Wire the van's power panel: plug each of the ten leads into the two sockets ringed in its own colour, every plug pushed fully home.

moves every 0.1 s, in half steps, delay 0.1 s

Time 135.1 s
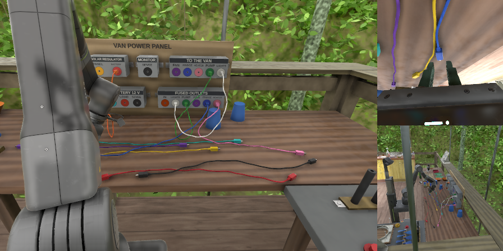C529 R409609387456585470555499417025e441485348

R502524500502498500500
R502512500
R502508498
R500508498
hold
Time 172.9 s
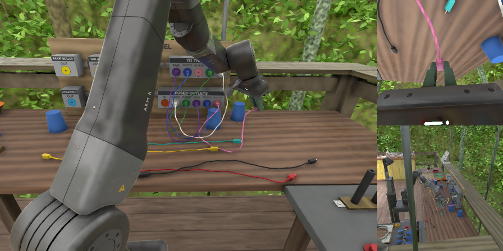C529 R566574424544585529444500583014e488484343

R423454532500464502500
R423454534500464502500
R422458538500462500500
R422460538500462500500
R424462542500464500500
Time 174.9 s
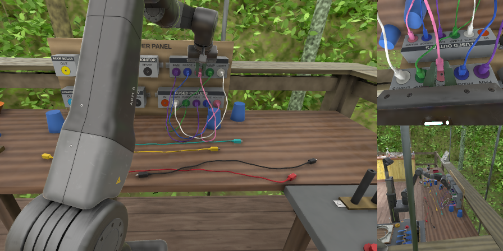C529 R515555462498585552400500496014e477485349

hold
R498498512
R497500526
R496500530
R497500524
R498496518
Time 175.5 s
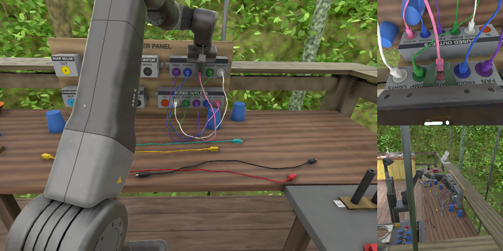C529 R514555468498585552400500496014e477489354

R498498516
R498498514
R499500520
R499502522504500499500
R499504524506502499500
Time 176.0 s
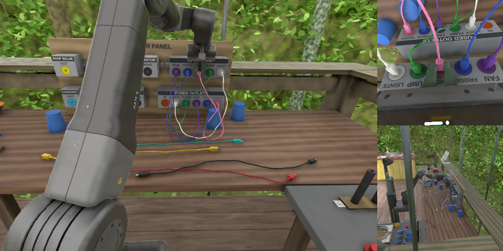C529 R514555471498586551400500496014e478491357

hold
hold
hold
R499500510
R500498502502500500511
R500498500
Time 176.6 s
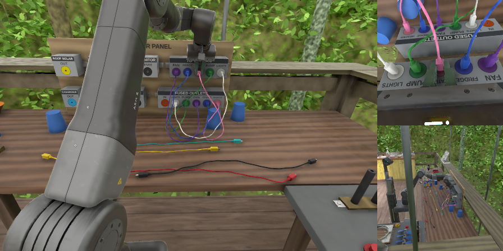C529 R514555471498586552400500497014e477491357

hold
hold
hold
hold
R497494496
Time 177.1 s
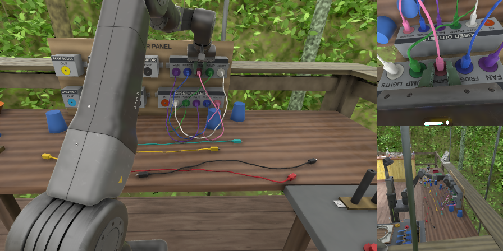C529 R514555472498585552400500496025e477491357

R498486488
R501476480500502500500
R504464468498510500500
R509462459498520500500
R523480449498530500500
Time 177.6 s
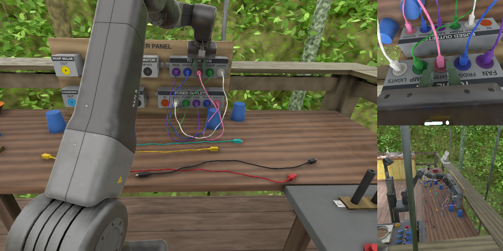C529 R515549467500586552400500501025e476487351

R540502445498534500500
R548520444498536500500
R549528446498536500500
R547532450498536500500
R547534452498538500500
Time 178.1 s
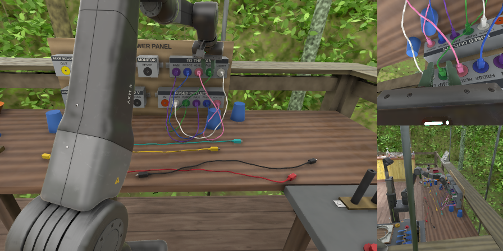C529 R526552453516586548405500533025e476482344

R547536452498538500500
R549538452498536500500
R547540452498536500500
R544540453500536500500
R544540453500536502500
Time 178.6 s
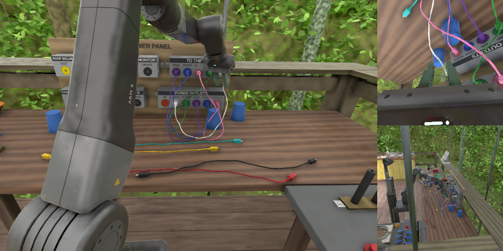C529 R539563441531587538422500562025e478482342

R544542453498536502500
R544544453498536500500
R542546455498538500500
R538550459500538502500
R533554464500536502500
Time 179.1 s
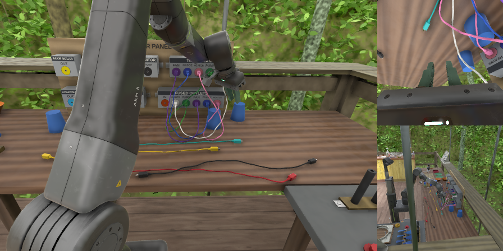C529 R552577428541588524450500587025e483484346

R522560471500536500500
R513566481498536500500
R504570488498536502500
R501570494500536502500
R499564496500532500500
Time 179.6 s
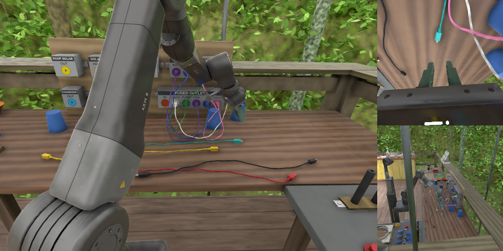C529 R556593424545589510478500598025e487492355

R497556496500526500500
R497544496502514500500
R499532496
R499514496500500500500
R498504498
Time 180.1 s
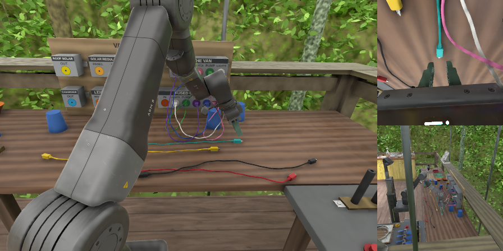C529 R556606423546589503494500600025e489497361

hold
hold
R500506500500506500500
R500516500500510500500
R498528500500512500500
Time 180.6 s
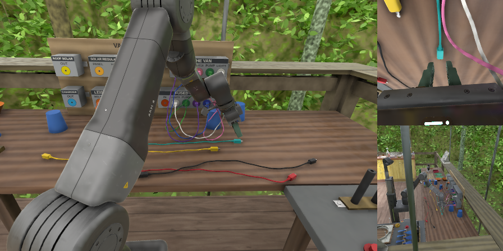C529 R556607424545589501496500600025e490499363

R498532500500510500500
R498526500500506500500
R500512498
R498506498
R498506498
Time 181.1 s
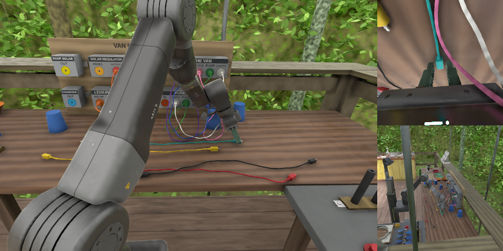C529 R556614424545589499502500600025e491502366

R498504498
hold
hold
R498498498502500500476
hold
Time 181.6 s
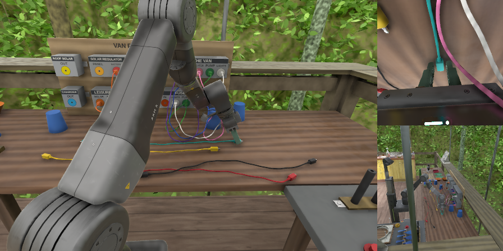C529 R556615424545589499502500600025e491503366

hold
hold
hold
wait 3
R498476500
R498452498
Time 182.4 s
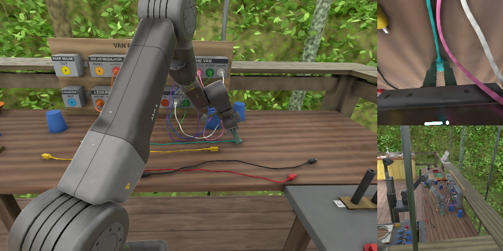C529 R556612424545589499502500600014e491502366

R498426498
R498410498
R489402489500492500500
R475406475500484500500
R452426453500478500500
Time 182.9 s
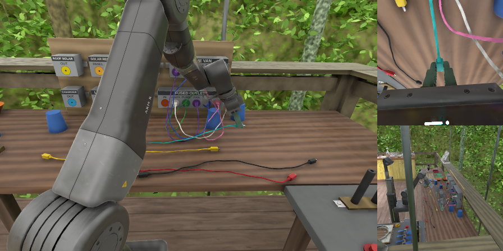C529 R554591421545589502496499600014e485490354

R434450435500476500500
R423464423498474500500
R421466423498474500500
R421468423500474502500
R419470425500474502500
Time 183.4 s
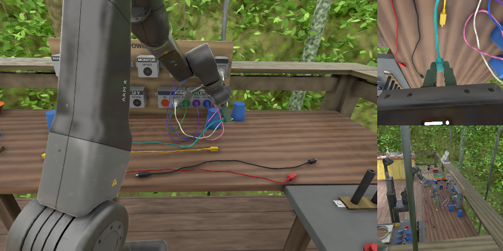C529 R534580403544589513473500596014e473475330

R417470426500474500500
R415468428500474500500
R412468432500472502500
R410470436498474502500
R407472439498474500500
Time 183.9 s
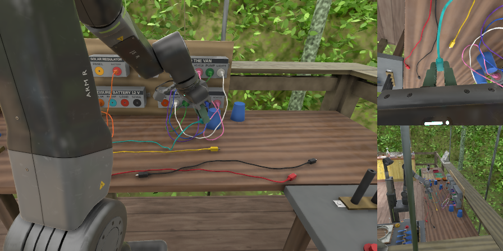C529 R512572384539589523450500587014e462468300

R404472445500474500500
R400474450500474502500
R395476458500472502500
R391480469498472502500
R388484479498474502500
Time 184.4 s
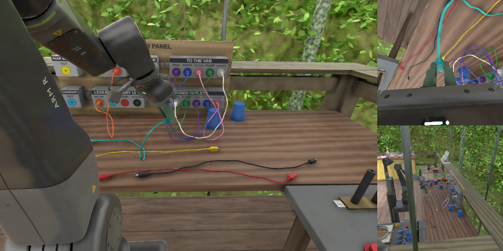C529 R485566372533589532430500572014e464470273

R384488495500474502500
R384494509500472502500
R384502525498472502500
R386508539498474502500
R392516554500474502500
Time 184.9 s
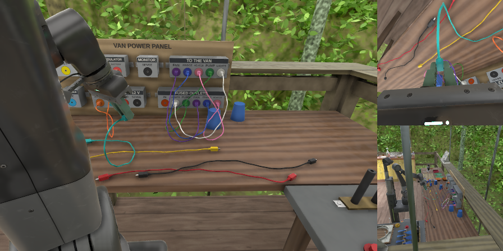C529 R455565375524589538415501552014e471470277

R399522563500472502500
R406526572500472502500
R413528581502474502500
R420532586502474502500
R426534589500472500500
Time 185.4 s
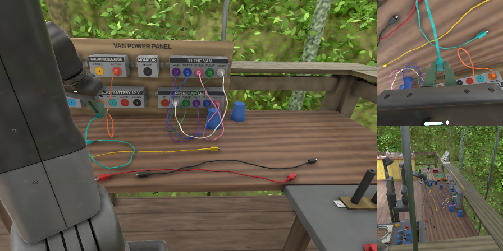C529 R431572393514589543405500530014e456469300

R433538592500472500500
R439540597502474500500
R444540600502474502500
R452540601500474502500
R466534606500476500500
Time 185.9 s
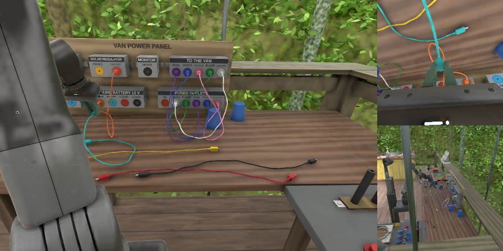C529 R416582418503590544400500506014e441475324

R481528611502480500500
R491524612
R497522611
R498520605
R498518593
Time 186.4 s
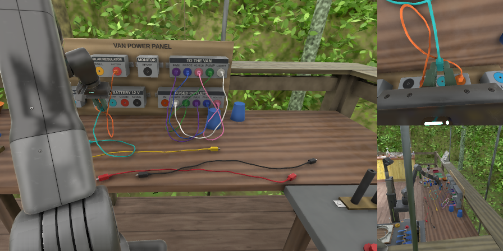C529 R412589447499589545400500497014e434486347

R499514570
R500510548
R501504524
hold
R500498498500498500500
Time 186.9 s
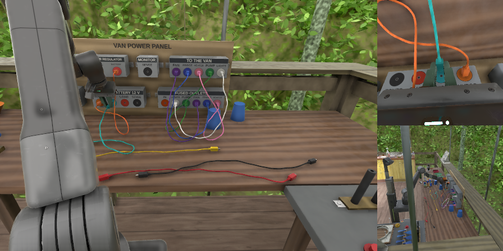C529 R412592459499589545400500497014e432493355

hold
hold
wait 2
R504498499
hold
hold
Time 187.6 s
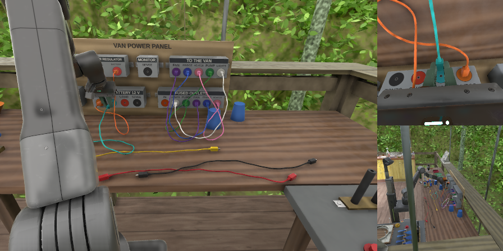C529 R412592459499589545400500496014e432493355

hold
R500500512502500500500
R501500524
R500500528502500500500
R501498524
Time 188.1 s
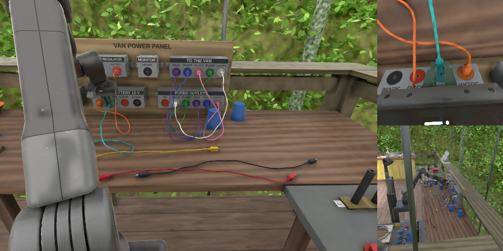C529 R412592463498589546400500496014e432495358

R502498518
R502498516
R500498514502500500500
R499498520
R501502522504500501500
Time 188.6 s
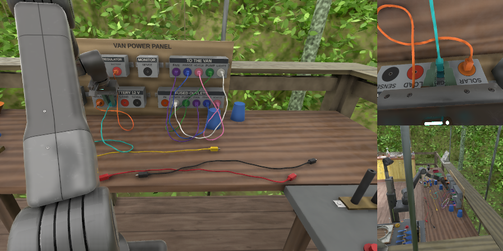C529 R412592466499589546400500496014e431497360

R501504524506500501500
hold
hold
hold
hold
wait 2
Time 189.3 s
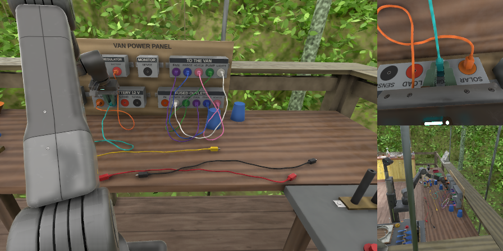C529 R412592467498589546400500496014e431498361

R501500508
R502498502502500500511
R502498500
hold
hold
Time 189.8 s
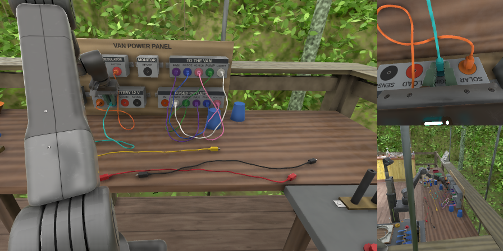C529 R412592468498589546400500496025e431497361

R501496496
R500484486500500500500
R501472476
R503462462
R503458448
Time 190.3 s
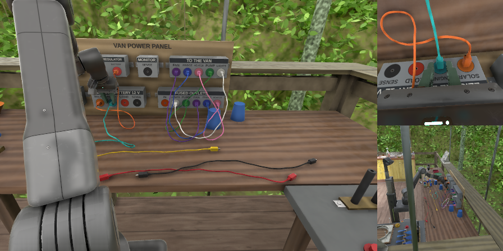C529 R412588463498588547400500496025e432493356

R503462434
R500468423500498500500
R499472417500488500500
R499472417500478500500
R499472417500470500500
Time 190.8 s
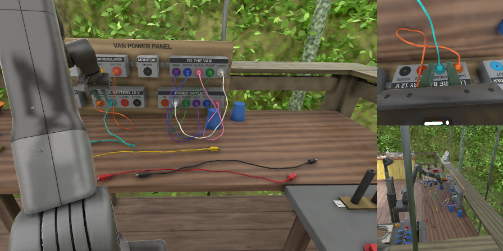C529 R412579444494588547401500488025e437481339

R497470417500466500500
R495468419502462500500
R495466419502462500500
R495464419500462502500
R494462421500462502500
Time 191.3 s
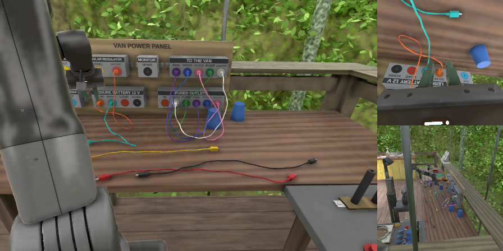C529 R410571422479587544410500456025e446473320

R494460421500462500500
R492458422500462500500
R492456422500462500500
R492454426500462502500
R491448428500462502500
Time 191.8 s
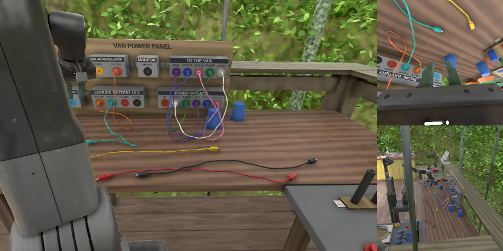C529 R408560401464587535431500428025e456469302

R488446440500462502500
R483458478500462502500
R479476519500462502500
R479508552500462500500
R483532564500462500500
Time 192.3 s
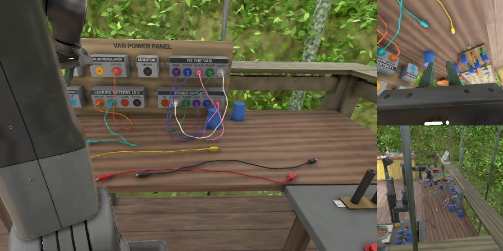C529 R404552399454586520460500408025e456469303

R487548565500462502500
R492552561502462502500
R495558556502462502500
R496562548500464502500
R496572530500464502500
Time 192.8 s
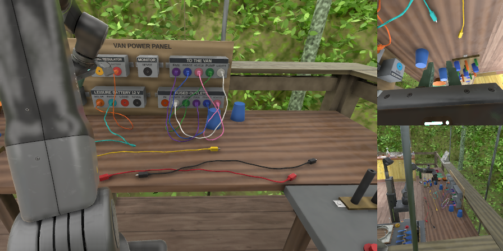C529 R401566415448586503494499400025e447476330

R499578510502464502500
R501582496502466502500
R503582494500472502500
R503582496500484500500
R500582498
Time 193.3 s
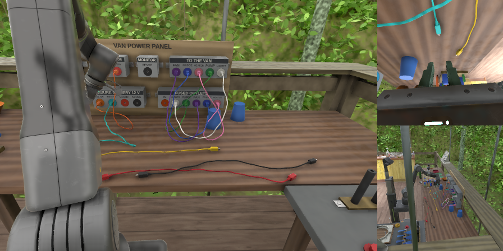C529 R401589416448585489521500402025e443484347

R501576496
R502568498
R502552498
R500536498
R500518498
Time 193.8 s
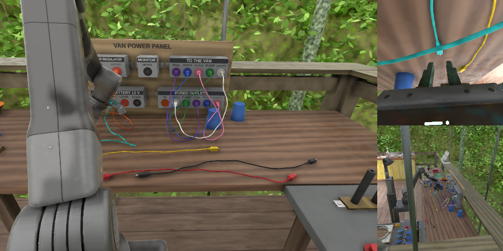C529 R401605416448585489521500402025e440490355

hold
hold
hold
R506506501499494508500
R510514501496488516500
R514524502496486518500
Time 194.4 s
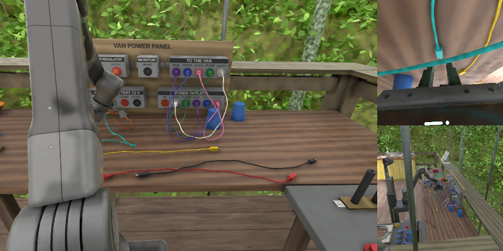C529 R402608416444582485525500403025e441493359

R512528500496488518500
R508524499
R504518499499496504500
R500510498
R500508498500500500500
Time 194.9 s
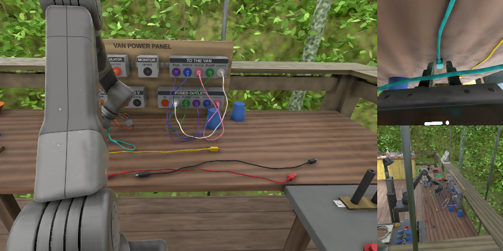C529 R403613416439577480531500405025e443498365

hold
R500500498
R500498498500500500476
hold
hold
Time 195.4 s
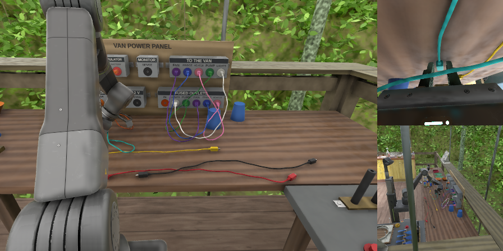C529 R403614416439577480531500405014e443498366

hold
hold
hold
hold
R502482498
R502464498
